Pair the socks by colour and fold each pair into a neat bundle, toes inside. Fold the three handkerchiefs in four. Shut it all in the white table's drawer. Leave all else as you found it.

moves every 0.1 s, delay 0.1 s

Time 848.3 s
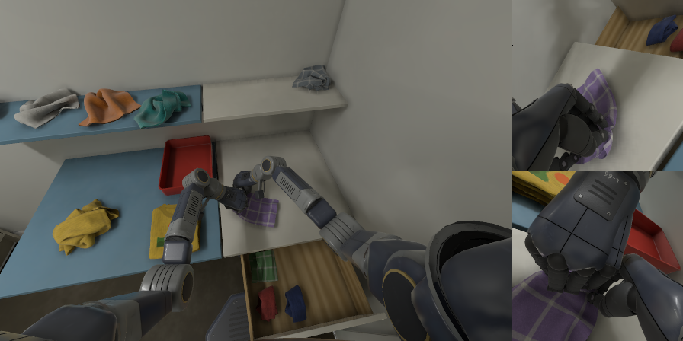C553 R484682357499600501402499522000t519544624i520559624m508552626r487550621l473552609e552623289 L480681338509598516402505522000t514467624i520453624m503454625r488453622l473451609e447628263 E490552

R502488498 L502488498
R502489499 L502489498
R501491499 L501491498
R500494499 L500494498
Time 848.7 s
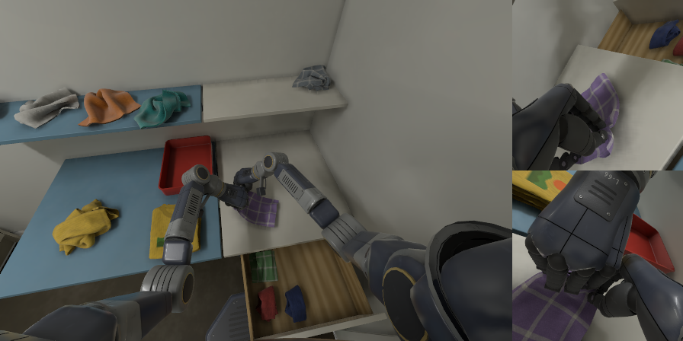C553 R485677357499600501402499522000t519544624i520559624m508552626r487550621l473552609e553624288 L482677338509598516402505522000t513467624i517453624m504454626r488453622l473451609e448628262 E490552

hold
hold
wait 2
R501496498500499500500 L502497499
R503492497 L504493498500499500500
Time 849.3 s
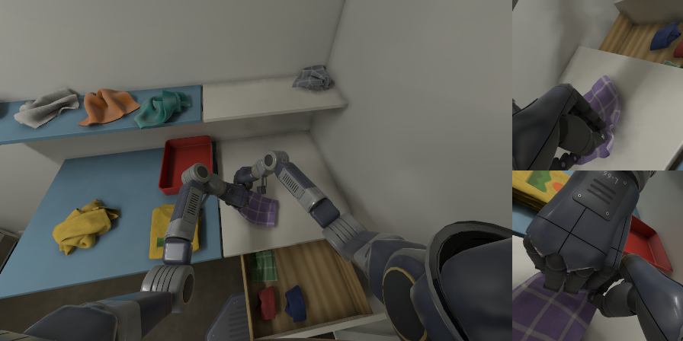C553 R485675357499600501402499522000t519544624i520559624m508552626r487550621l473552609e554623288 L482675337509598516402505522000t513467624i517453624m504454626r488453622l473451609e448628262 E490552

R505489497500498500500 L506490497500498500500
R506488496500497499500 L507488496500498500500
R507485496501497499500 L508486496500497499500
R508485496501497500500 L509485495500497499500
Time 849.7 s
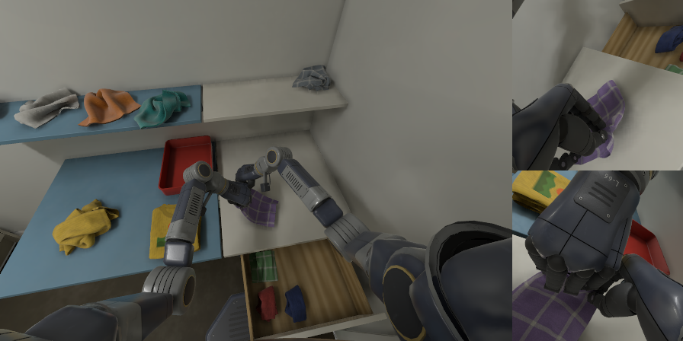C553 R488670356500600501402500518000t519544624i520559624m508552626r487550621l473552609e555623288 L485670337508598516402505519000t513467624i517453624m504454626r488453622l473451609e448629262 E490552

R507485495501497500500 L509485495500497499500
R507485495500497499500 L510485495500497499500
R508485494500497499500 L510486495500497500500
R508485494501497500500 L510486495500498500500
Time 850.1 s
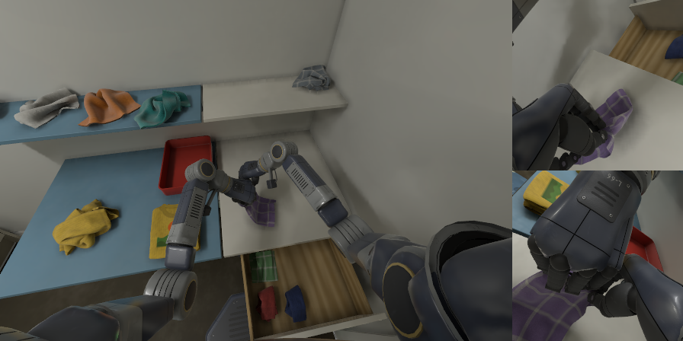C553 R492663354500600502401500514000t519544624i520559624m508552626r487550621l473552609e557623288 L490663335509598516401506514000t513467624i517453624m504454626r488453622l473451609e449629260 E490552

R508486494501497500500 L510486494500498499500
R507486494500497499500 L510486494500497499500
R507486494500497499500 L510486494500497500500
R507486494501496500500 L510486494500497501500
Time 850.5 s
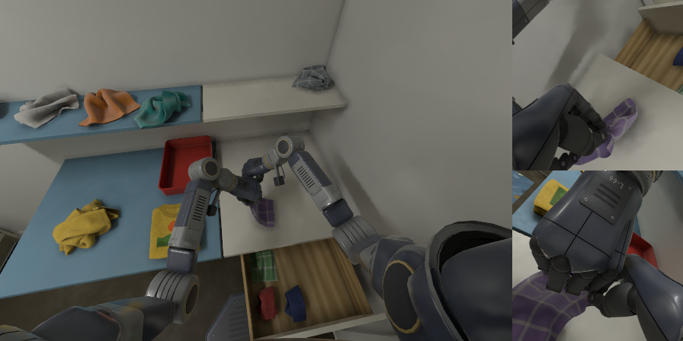C553 R495657352500600503400500509000t519544624i520559624m508552626r487550621l473552609e559624287 L494657333508598516401507510000t513467624i517453624m504454626r488453622l473451609e450630259 E490552

R508486493501495500500 L510486493500497502500
R508486492500495500500e508495505 L511486493500498502500
R508486492500495500500 L511487493500498502500
R508487493500495500500 L511487493500497502500
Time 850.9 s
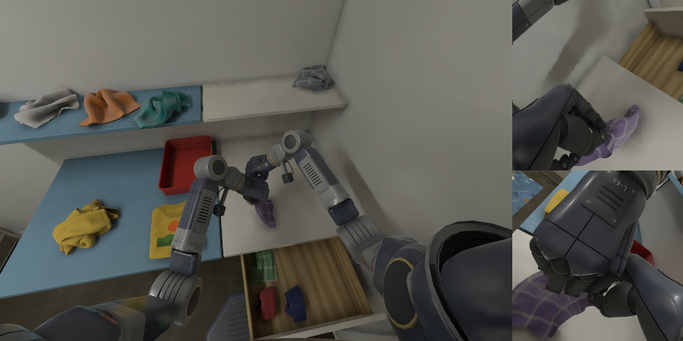C553 R499651350500600504400500502000t519544624i520558624m508552626r487550621l473552609e562623287 L499651331505598517400504506000t513467624i517453624m504454626r488453622l473451609e452630259 E490552

R507487492501495500500 L511487492501497502500
R507487491501496500500 L511487492501498502500
R508488491500496500500 L511488491500498502500
R508488491500495499500 L511488491500497502500
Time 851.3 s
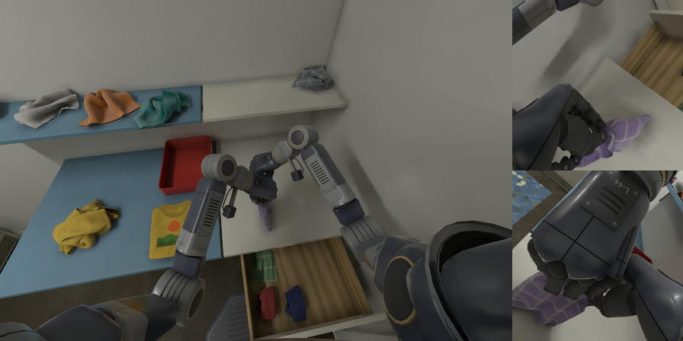C553 R503645347499600505400499495000t519544624i520559624m508552626r487550621l473552609e564622287 L504645328501598517400500502000t513467624i517453624m504454626r488453622l473451609e453629259 E490552

R508488491501495499500 L512488491500497502500
R507488491501495500500 L511488491500498502500
R507489491500496500500 L510489490500498502500
R506490491500496500500 L509490492500498502500
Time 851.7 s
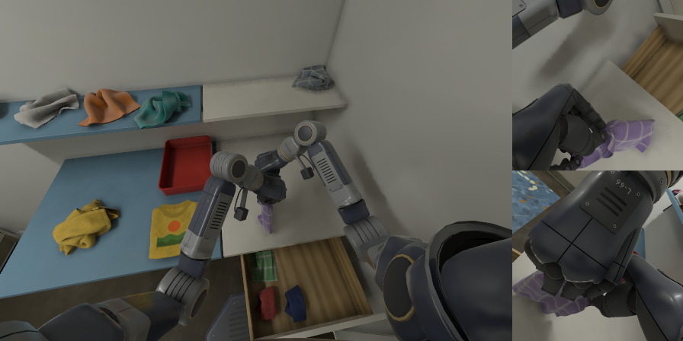C553 R507640343499600506401500488000t519544624i520559624m508552626r487550621l473552609e566622287 L510640324497598517400497499000t513467624i517453624m504454626r488453622l473451609e455629260 E490552

R505492492500497500500 L508492493500498502500
R504494494500498500500 L506494494
hold
R499499498 L500499498
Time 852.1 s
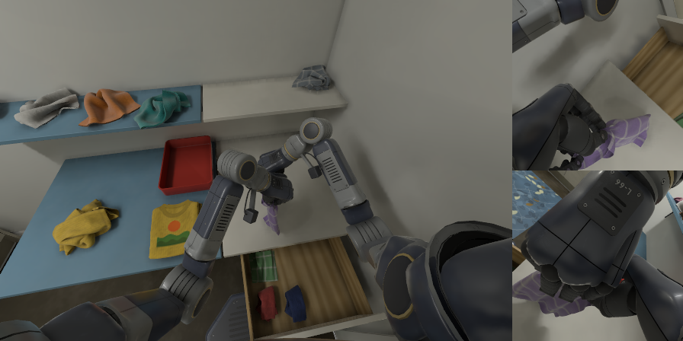C553 R509637341498600506401500484000t519544624i520559624m508552626r487550621l473552609e567622286 L513637322494598517400495496000t513467624i517453624m504454626r488453622l473451609e457628261 E490552

hold
hold
hold
hold
